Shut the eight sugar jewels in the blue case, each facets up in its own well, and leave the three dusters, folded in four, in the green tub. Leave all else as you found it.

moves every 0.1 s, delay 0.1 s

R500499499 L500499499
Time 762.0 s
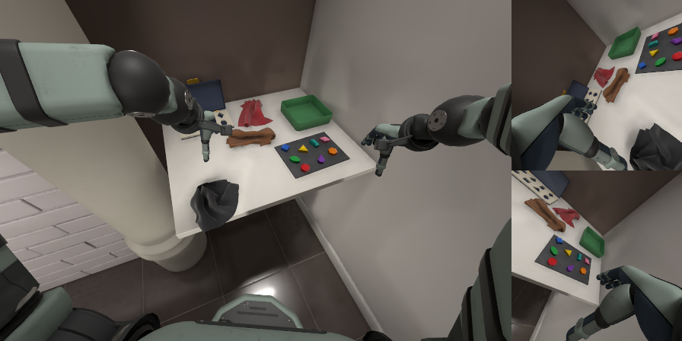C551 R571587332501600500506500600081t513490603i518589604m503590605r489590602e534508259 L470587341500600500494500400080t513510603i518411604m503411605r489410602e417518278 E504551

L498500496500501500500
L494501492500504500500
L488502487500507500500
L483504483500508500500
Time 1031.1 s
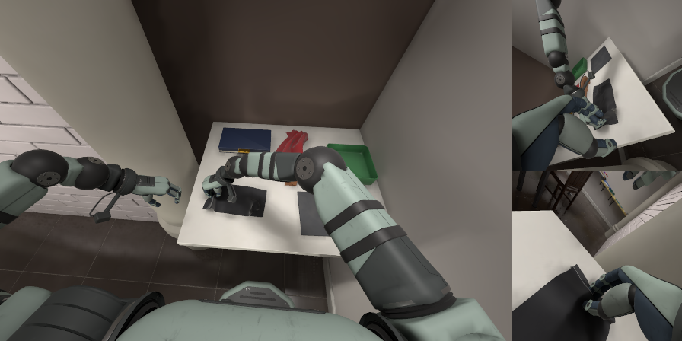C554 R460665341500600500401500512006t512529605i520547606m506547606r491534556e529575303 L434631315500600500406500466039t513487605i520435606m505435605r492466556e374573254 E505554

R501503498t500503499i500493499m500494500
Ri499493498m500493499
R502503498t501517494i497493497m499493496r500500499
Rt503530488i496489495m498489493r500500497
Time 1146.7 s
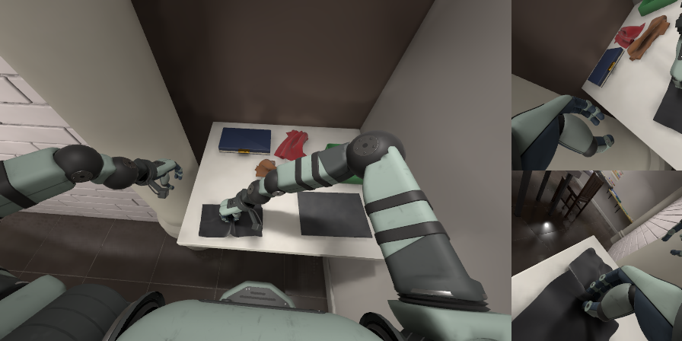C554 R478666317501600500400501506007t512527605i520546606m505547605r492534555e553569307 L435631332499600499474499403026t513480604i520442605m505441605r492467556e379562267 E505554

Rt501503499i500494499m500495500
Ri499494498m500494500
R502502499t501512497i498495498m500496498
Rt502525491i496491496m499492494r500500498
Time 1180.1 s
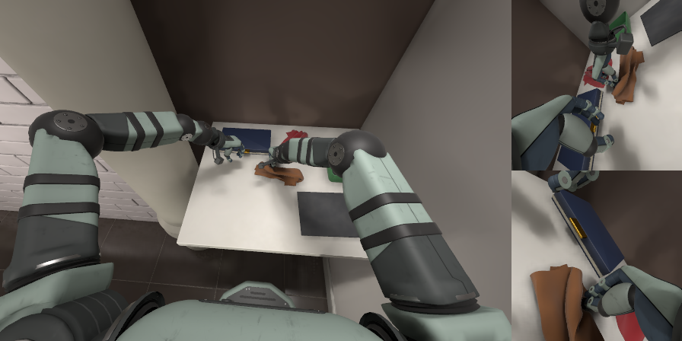C554 R518665378500600500484500599000t512532605i520541605m505542606r492534549e544568306 L479647369500600500423500436027t513480604i520441605m505441605r492467556e421560309 E505554

hold
R501499499r500501499
Rr500501499
R502498498
R502494498r500501499
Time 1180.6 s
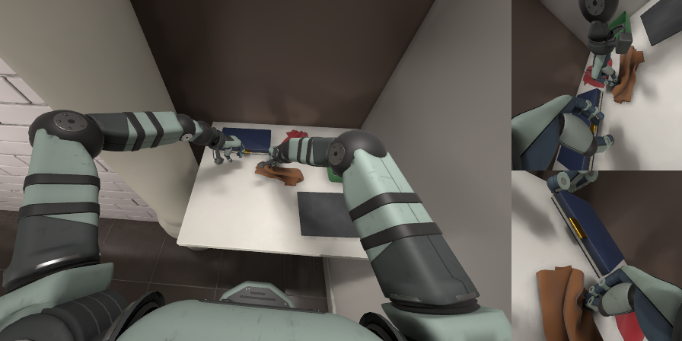C554 R518664377500600499484501599000t512533605i520540605m505541605r492535547e544568305 L479647369500600499423500436027t513480604i520441605m505441605r492467556e421560308 E505554

R502491499500499500500
R502491499
R503490499
R504489499
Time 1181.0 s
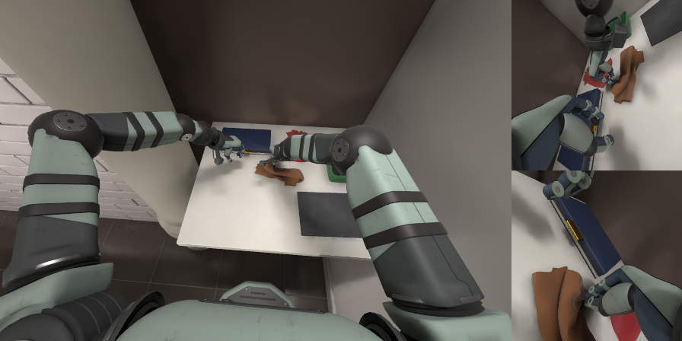C554 R518661377500600499483501598000t512533605i520540605m505541606r492536547e544565305 L479647369500600500423500436027t513480604i520441605m505441605r492467556e420560308 E505554

R505488499
R505486499
R506485499
R507485500
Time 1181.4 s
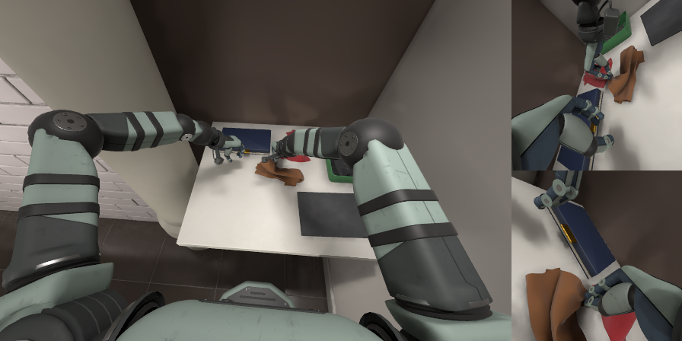C554 R520656378500600499483501598000t512533605i520540605m505541606r492536547e546560305 L479647369500600499423500436027t513480604i520441605m505441605r492467556e420560308 E505554

R507485499
R506485499
R505487499
R504490499
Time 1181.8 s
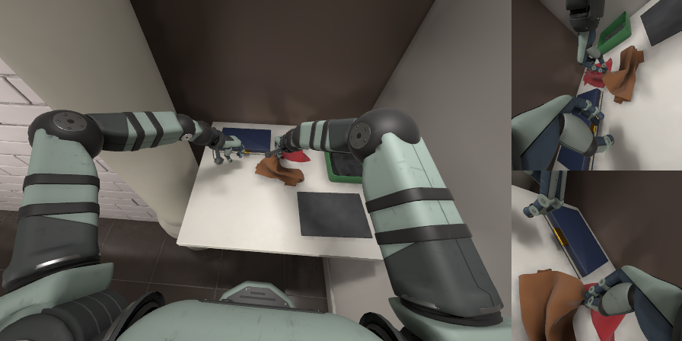C554 R523650378500600499483501598000t512533605i520540605m505541606r492536547e548555304 L479647369500600499423500436027t513480604i520441605m505441605r492467556e420560308 E505554

R503493499
hold
hold
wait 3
R501499498
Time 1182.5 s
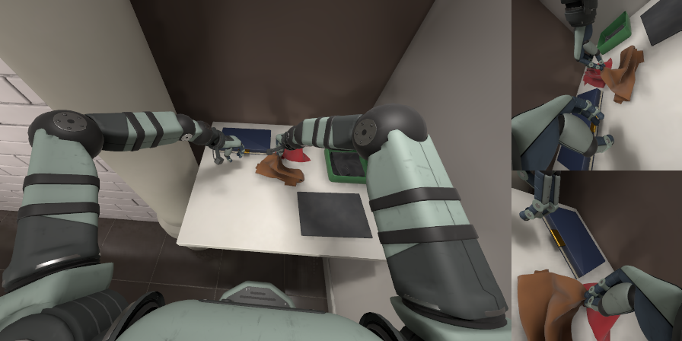C554 R524648378500600499483501598000t512533605i520540605m505541606r492536547e548553303 L479647369500600499423500436027t513480604i520441605m505441605r492467556e420560308 E505554

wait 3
R502496499
R503492500501501500500
R504488500
R504485500500502500500
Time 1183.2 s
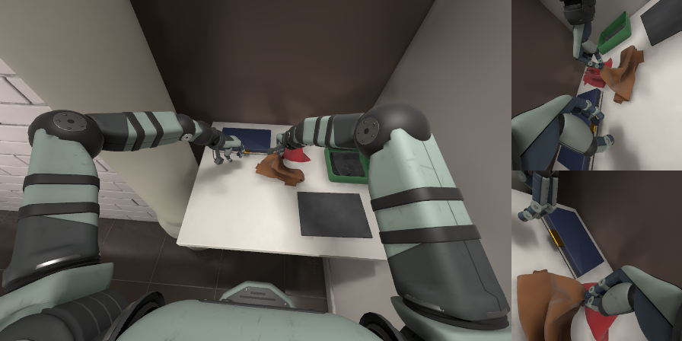C554 R524646378500600500483500599000t512533605i520540605m505541606r492536547e549552303 L479647369500600499423500436027t513480604i520441605m505441605r492467556e420560308 E505554

R505484500
R505483500500501500500
R505484501500502500500
R505484501t505533482
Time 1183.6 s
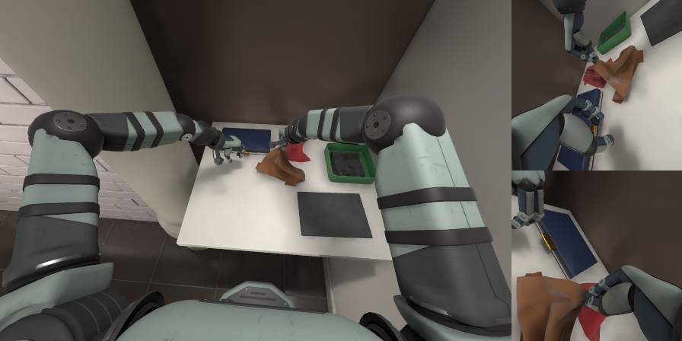C554 R526640379500600500485500599000t512533605i520540605m505541606r492536547e550547301 L479647369500600499423500436027t513480604i520441605m505441605r492467556e420560308 E505554

R505484500500502500500
R505485500
R504487500500501500500
R504487500500501500500
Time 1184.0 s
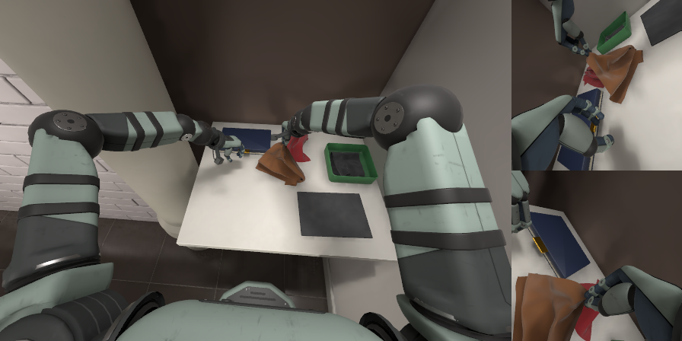C554 R528633380500600500488500599000t512533605i520540605m505541606r492536547e550543300 L479647369500600499423500436027t513480604i520441605m505441605r492467556e420560308 E505554

R504487500500501500500
R504488499500501500500
R504487499500501500500
R504487500500501500500
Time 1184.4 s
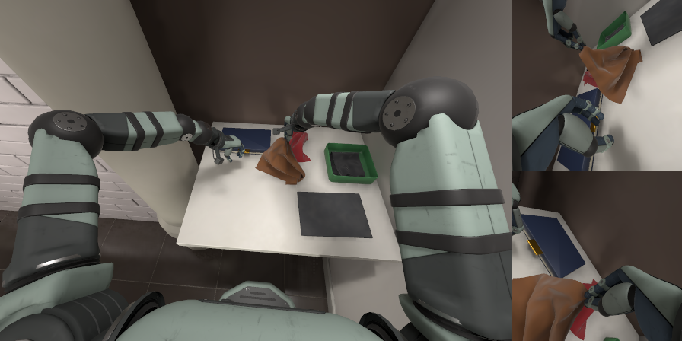C554 R529628380500600500490500599000t512533605i520540605m505541606r492536547e551540298 L479647369500600499423500436027t513480604i520441605m505441605r492467556e420560308 E505554

R503490500500501500500
R503493499
R502496499
hold
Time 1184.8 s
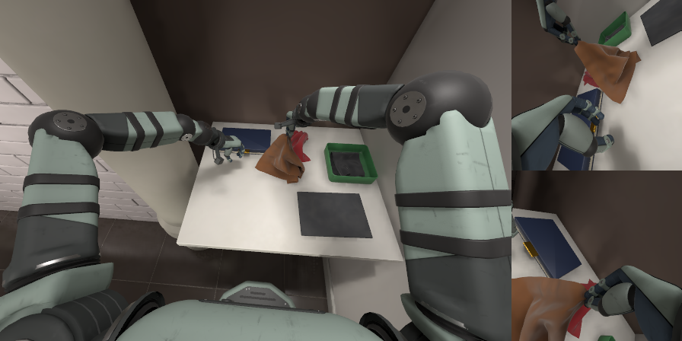C554 R530624380500600500491500600000t512533605i520540605m505541606r492536547e552538297 L479647369500600499423500436027t513480604i520441605m505441605r492467556e420560308 E505554

hold
hold
hold
hold
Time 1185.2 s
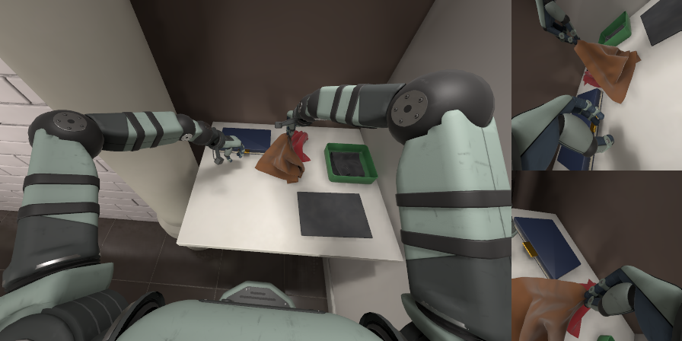C554 R531623380500600500491500600000t512533605i520540605m505541606r492536547e552538297 L479647369500600499423500436027t513480604i520441605m505441605r492467556e420560308 E505554

R500500498
hold
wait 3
L503500499500501500500t500497500i500502500m500503500
L507502499500503500500t500496500i500504500m500505500
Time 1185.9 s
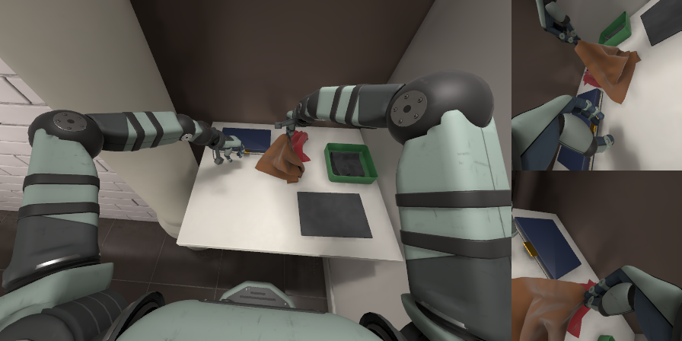C554 R530624380500600500491501600000t512533605i520540605m505541606r492536547e552538297 L479647369500600499423500436027t513480604i520441605m505441605r492467556e420560308 E505554

R501500499 L511504500500505500500
R501501499 L513504501501506500500t500497500i500504500m500503500
R501502499 L516506501501508500500t500494499m500503499r500500499
R500502498 L519507501500509500500t500501500i500500501m500501500r500499500
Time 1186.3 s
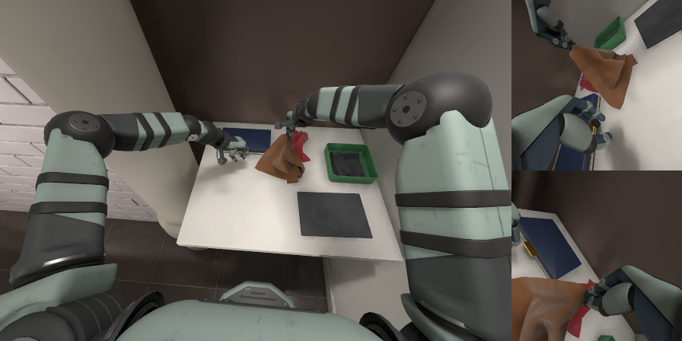C554 R530624380500600500491501600000t512533605i520540605m505541606r492536547e552538297 L484649370500600500418500443017t513476604i520446605m505446605r492467556e424562310 E505554

R500502498 L521507502500510500500t500501500i499500500
R501502498 L520508502501510500500t500493498i499505499m500504499r500500499
R501502499 L519508501501508500500t500501501i500501500m500499501r500501500
L517508501500507501500t500499500i500501500m500501500
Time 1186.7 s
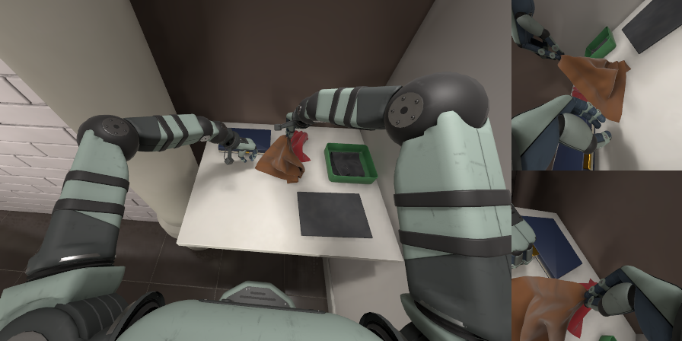C554 R530625380500600500491500600000t512533605i520540605m505541606r492536547e551539297 L492653371500600500410500455011t513472603i519448605m505449604r492466555e432566313 E505554

R500501498 L515507501500506501500t500503501i501498500m500498500r500500501
R500502498 L513507501500505500500m500499500
R500502498 L512507500500504500500i500499500
R500501499 L511507500
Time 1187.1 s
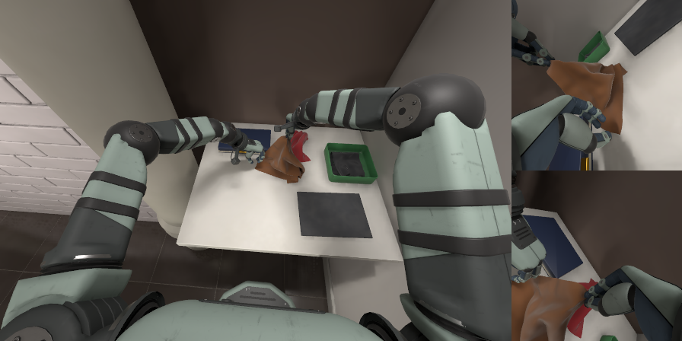C554 R530626380500600500491501600000t512533605i520540605m505541606r492536547e551539298 L499656372500600500407500464015t513474604i520447605m505447605r492466556e440570314 E505554

L509506500501502500500
R501500499 L507505500
L505503500500501500500
L503502499
